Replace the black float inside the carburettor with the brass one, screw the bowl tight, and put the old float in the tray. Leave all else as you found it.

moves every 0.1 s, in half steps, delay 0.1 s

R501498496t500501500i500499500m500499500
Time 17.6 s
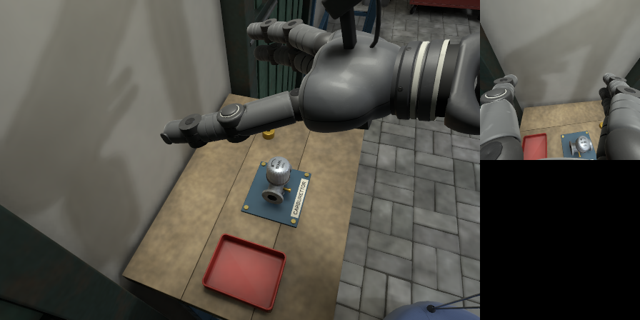C552 R490551319418529548551501586152t500408677i515590678m485590678e619465343

R504504499494502500500t500509500i500491500m500491500
R510514503480504502500t500512500i500488500m500488500
R518532510461510504500t500511499i500489499m500489499
R526550519442518505500t500508499i500490499m500490499
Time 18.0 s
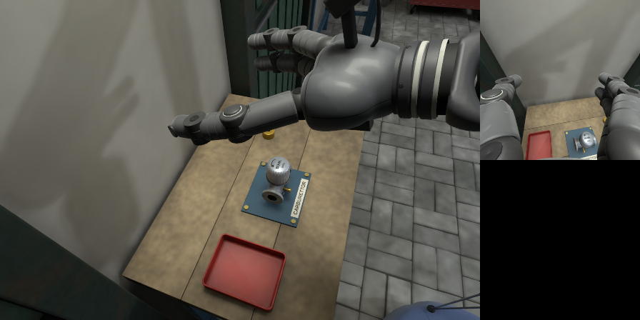C552 R492555320419535547554515583136t500420677i515578678m485578678e620467349

R532564525429526505500t500507500i500489500m500489500e504534594
R534568526424532503500t500506500i500488500m500488500e506540599
R534570524422536500500t500506500i500488500m500488500e505548602
R534570524425538499500t500507500i500488500m500488500e504554604
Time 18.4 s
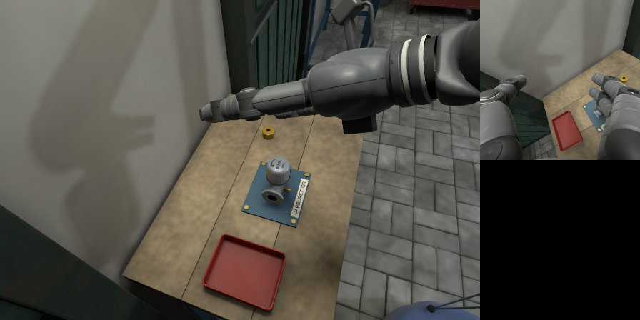C552 R499571326427557538568555548114t500428677i515565678m485565678e621475369

R534570526427542498500t500508500i500488500m500488500e506558600
R533570527428548496500t500508500i500488500m500488500e506562599
R533570527431552493500t500509500i500488500m500488500e506566594
R534570526434554489500t500509500i500495500m500495500e507568590
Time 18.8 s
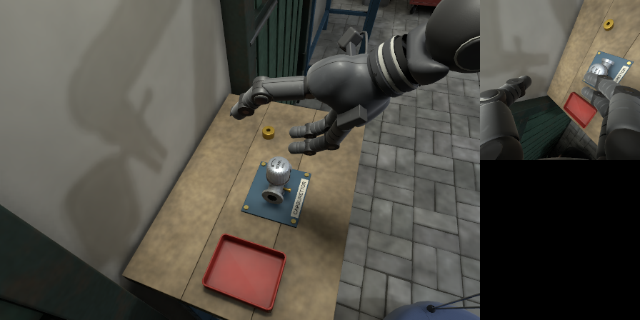C552 R506587332440576525576564489090t500437677i515550678m485550678e622487389

R534570526439554489500t500510500i500495500m500495500e507570584
R532568525444554486500t500510500e509570578
R527556521454546487500t500510500i500498500m500498500e507560563
R517536512470532490500t500505500i500494500m500494500e505544544
